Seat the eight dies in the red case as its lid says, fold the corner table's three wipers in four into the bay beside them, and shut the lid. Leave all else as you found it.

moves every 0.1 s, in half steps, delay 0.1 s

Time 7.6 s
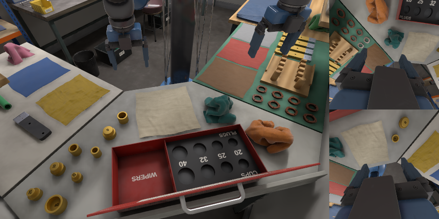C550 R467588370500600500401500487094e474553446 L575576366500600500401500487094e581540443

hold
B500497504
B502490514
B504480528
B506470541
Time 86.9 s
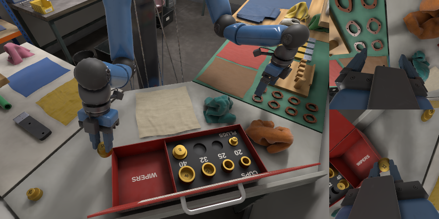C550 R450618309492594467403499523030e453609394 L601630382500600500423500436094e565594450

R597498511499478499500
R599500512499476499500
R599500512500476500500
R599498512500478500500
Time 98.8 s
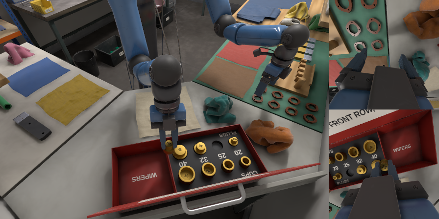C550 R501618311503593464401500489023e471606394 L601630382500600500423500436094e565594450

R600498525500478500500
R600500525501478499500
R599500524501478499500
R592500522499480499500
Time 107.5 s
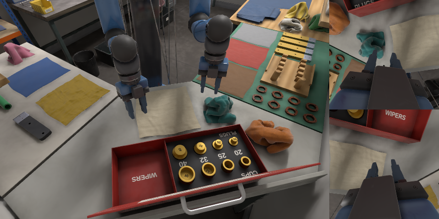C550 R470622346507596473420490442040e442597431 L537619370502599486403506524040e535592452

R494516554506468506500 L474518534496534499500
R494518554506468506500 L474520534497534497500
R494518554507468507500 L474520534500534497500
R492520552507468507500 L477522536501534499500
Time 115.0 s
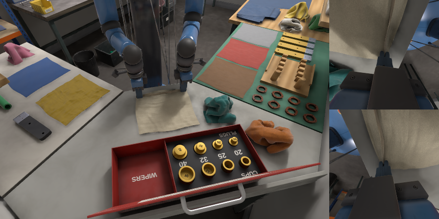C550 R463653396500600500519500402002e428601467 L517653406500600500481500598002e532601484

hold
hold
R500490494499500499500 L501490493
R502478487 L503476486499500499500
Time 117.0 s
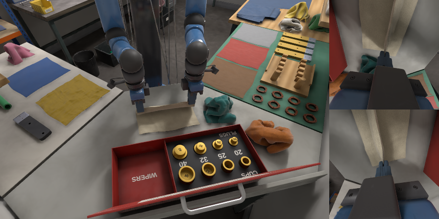C550 R469640362501600494519494402002e440599439 L523640372501600494481506598002e530593455

R505534468506500500500 L507532468504500501500
R505536473506500500500 L505534473506500500500
R504532479504500501500 L504532479506500500500
R503524486504500501500 L503526486
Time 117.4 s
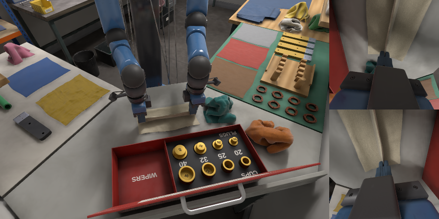C550 R470648355501600499519499402002e442597431 L524647365501600500481501598002e530588446

R501512493 L501514493
L500502497500500500500
hold
hold
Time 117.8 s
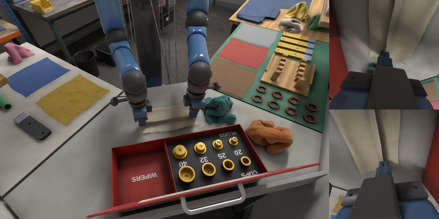C550 R471650353500600500519500402002e443596428 L525650363500600500481500598002e530586442

R500500500
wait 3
R500500500500500500540 L499500501500500500540
R500500500500500500540 L500500500500500500540
R500500500500500500540 L500500500500500500540
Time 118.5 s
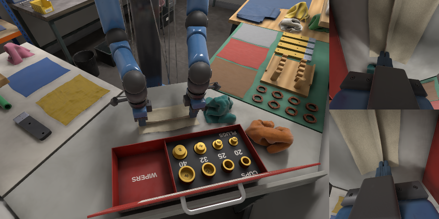C550 R471650353500600500519500402004e443596428 L524650363500600500481500598002e530586442

R500500500500500500539 L500500500500500500540
L500500500500500500528
hold
hold
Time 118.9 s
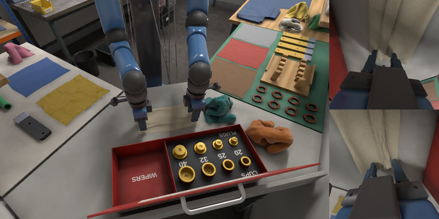C550 R471650353500600500519500402050e443596428 L524650363500600501481500598042e530586442

hold
hold
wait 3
R500490500 L500488500
R500478500 L500478500
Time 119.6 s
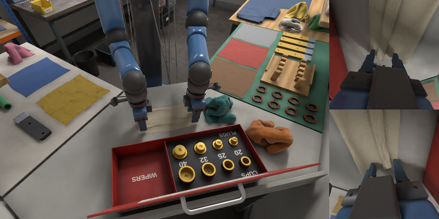C550 R471650353500600500519500402050e443596428 L524650363500600500481500598050e530586442

R501466499 L500468500
R501460499 L500462500
R500458497 L500458497
R500460497 L500460497
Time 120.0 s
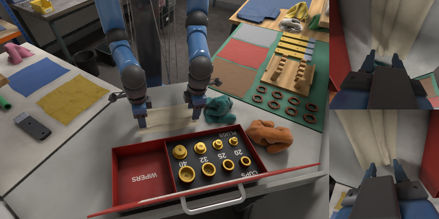C550 R471644353500600500519500402050e443595427 L524644363500600500481500598050e530586442

R501468499 L500466497
R501476499 L499476499
R500486500 L500486500
hold
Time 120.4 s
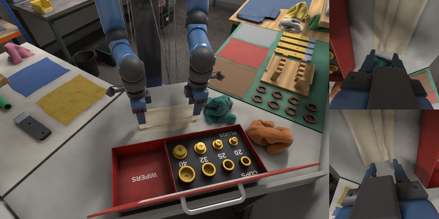C550 R471637352500600500519500402050e444595426 L524637362500600500481500598050e530585441

hold
hold
hold
R499508501499500501467 L499508501499500501467
R499518504 L500518503
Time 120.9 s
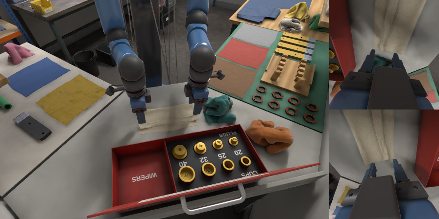C550 R471636352500600500519500402050e444595426 L524636362500600500481500598050e530585441

R497522506 L501524504
R497522506 L500522506
R497524506 L500522506
R497524506 L501524504
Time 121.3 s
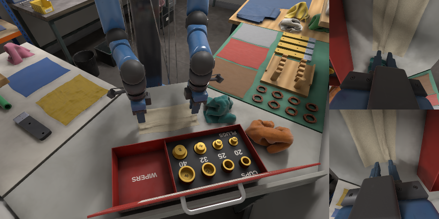C550 R470641354500600500519500402019e443595427 L525641363500600500481500598017e530586443

R497522506 L500524503
R499522504 L500522503
R497520503 L500520503
R497518503 L500516503
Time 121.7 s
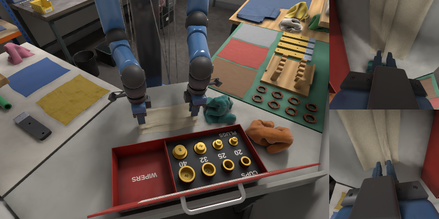C550 R470646354500600500519500402017e443596429 L525646364500600500481500598017e530587444

R499514501 L500514503
R500512503 L500512503
R500512500 L500512500
R500512500 L500512500
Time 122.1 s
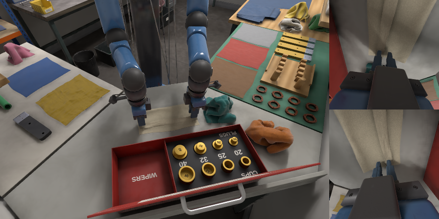C550 R470650355500600500519500402017e443596430 L525650364500600500481500598017e530587444

R500510500 L500510500
R500510500 L500510500
R500506500
hold
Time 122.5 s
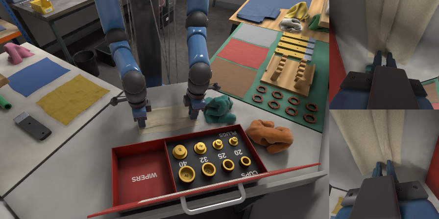C550 R470652355500600500519500402017e442596430 L525652364500600500481500598017e530587444

hold
R500490503 L500492503
R499484504 L499484504
R498488510 L497488511
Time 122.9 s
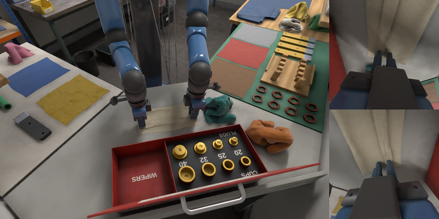C550 R470651355500600500519500402017e442597430 L525651364500600500481500598017e530587444

R497496517 L497498517
R498504513 L498506513
R499510504 L499508504
R500510497 L500510497
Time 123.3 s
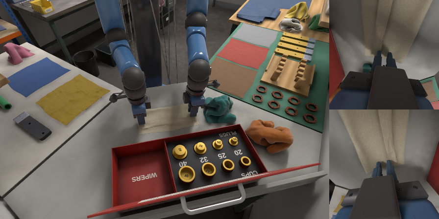C550 R469651357500600499519499402017e442597432 L524651367500600500481500598017e530589447

R500508494 L501508493
R503504492 L503504492
R503500489 L503498489
R503498489 L502498487
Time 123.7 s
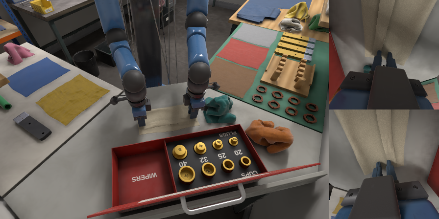C550 R470652356500600500519500402017e442597431 L525652365500600500481500598017e530588445

R502498487 L502500487
R502500487 L503500489
R503500489 L503498489
hold
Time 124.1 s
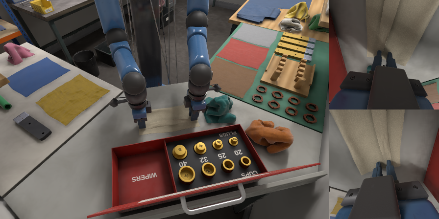C550 R470652353500600500519500402017e443596429 L525652363500600500481500598017e530586442

R500498497
L500500500
hold
hold
R500500500496500499500 L500500500494500497500
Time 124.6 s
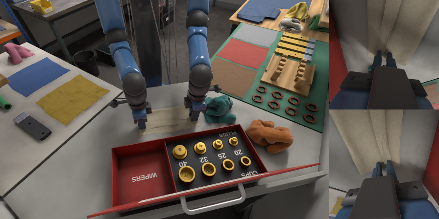C550 R470652352500600500519500402017e443596428 L525652362500600500481500598017e531585441

R500502500492500497500 L500500500489500497500
R500502503489500497500 L499502501489500497500
R500502503490500498506 L500500500492500497506
R500500497497500500500 L501500499497500500500
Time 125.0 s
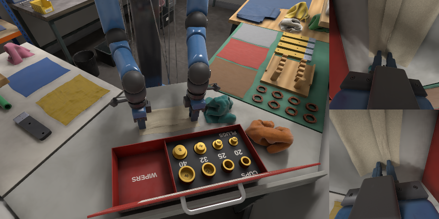C550 R470652353501600493519493402017e442597431 L525652362502600493481507598017e530588445

R500502494503500500512 L500500494501500501512
R501502493 L500500492504500501500
R501500493504500501506 L501500493503500500506
R501500493 L503500494503500500500
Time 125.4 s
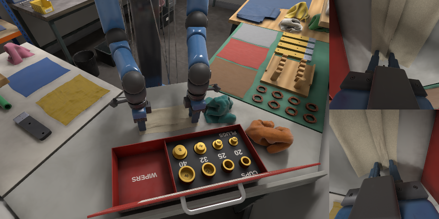C550 R470652351501600494519494402035e442597430 L525652361501600494481506598035e530587444

R501502493501500501506 L501500493503500500506
R501500493 L501500493
R501500493501500499506 L501500493500500500505
R501500493 L501500493501500501500
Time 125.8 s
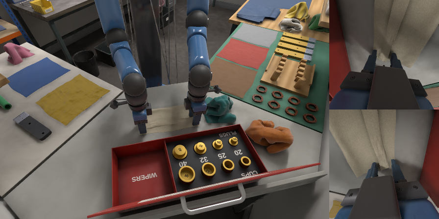C550 R471652350500600496519496402047e443596428 L526652359501600496481505598046e530585441

R501500493 L500500494
R501500496500500500500 L501500496
hold
hold
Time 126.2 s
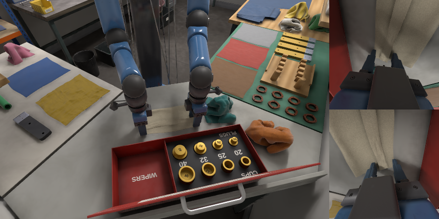C550 R471652349501600497519497402047e444595426 L526652358501600496481504598046e530584440

hold
hold
R500486500501500501500 L500486500503500500500
R500472503504500501481 L500472503506500500482
R498468513504500501500 L497466511
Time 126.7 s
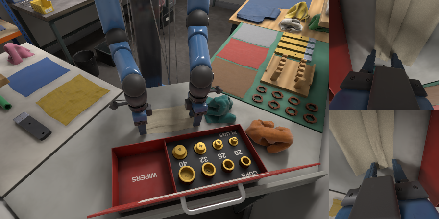C550 R471650349500600497519497402047e444595426 L526650358501600498481502598046e531584439

R495472524504498501500 L493470524503500500500
R492482544 L487482544503500500500
R489492561 L482494559
R491498568 L481500566
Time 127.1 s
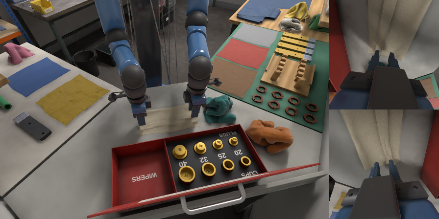C550 R470646356500600500519500402028e443596429 L524645365501600500481500598028e530587444

R491502565 L482500562
R491508551 L487506549
R494514534 L491514534
R498520518 L496522516
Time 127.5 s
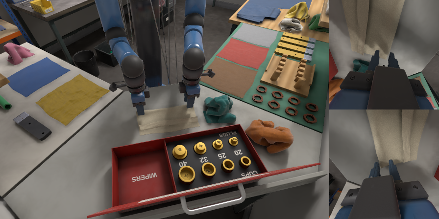C550 R468646369500600499520500402028e439600441 L521646378501600500481501598028e530594456

R500524506 L499526504
R500522500 L500522500
R500516500 L500516500
R500512500 L500512500
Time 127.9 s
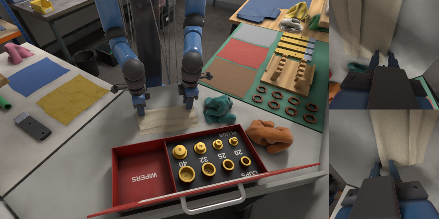C550 R468651370500600500519500402028e438600444 L520651379501600500481500598028e530595458

R500510500 L501510501
R500506500
L500502500
hold
hold
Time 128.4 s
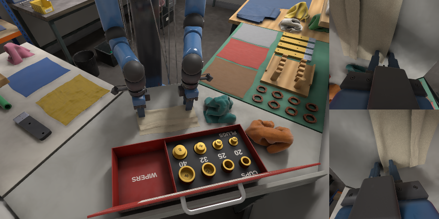C550 R468653370500600500519500402028e438600444 L520653379501600500481500598028e530595458

R500502500500500500494 L500502500500500500494
hold
hold
hold
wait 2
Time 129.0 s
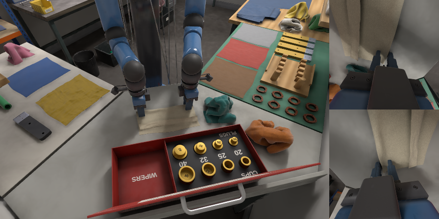C550 R468653370500600499519499402022e438600444 L520653379501600499481501598022e530595458

R500502500501500499495 L500500500501500501494
hold
L500502500
hold
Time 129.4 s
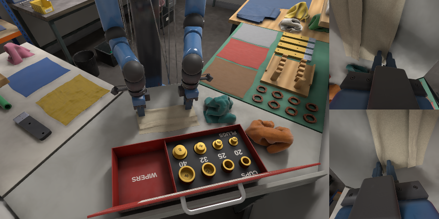C550 R468653370500600500519500402017e438600444 L520653379500600500481500598016e530595458

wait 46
R499502501501500501493 L500502500500500500494
hold
hold
R500502500500500500504
hold
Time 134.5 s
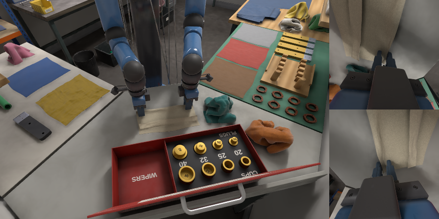C550 R468653370500600500520500402012e438600444 L520653379500600500481500598016e530595458

hold
R500502500500500500496 L500502500500500500497
L500502500500500500497
hold
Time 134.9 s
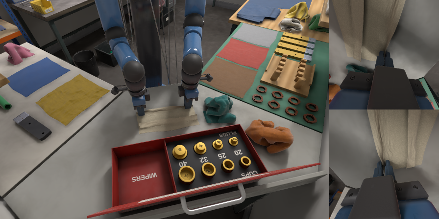C550 R468653370500600500519500402011e438600444 L520653379500600500481500598006e530595458

hold
hold
hold
R500502500500500500495 L500502500500500500495
hold
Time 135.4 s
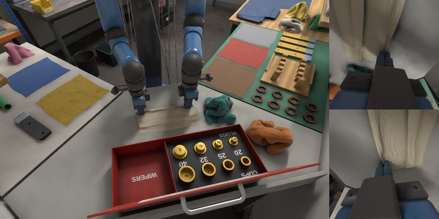C550 R468653370500600500519500402005e438600444 L520653379500600500481501598006e530595458

hold
hold
hold
hold
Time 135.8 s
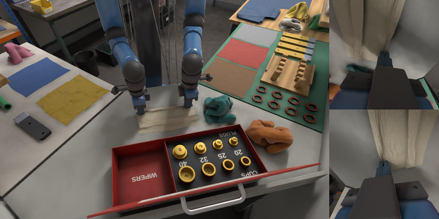C550 R468653370500600500519500402002e438600444 L520653379501600499481501598002e530595458

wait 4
R501490493 L501488493
R503476483501502499500 L504474484501500501500
R505460473 L506460475
R506450469 L506450469
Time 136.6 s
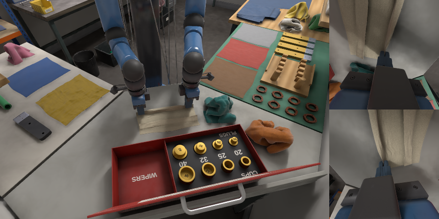C550 R468649368500600500519500402002e439600442 L521649377500600500481500598002e530594457

R507444465497500500500 L506446463499500499500
R508444462496500499500 L506446463496500499500
R508448462493500499500 L508446462494500500500
R508448462493500499500 L509448461493500499500
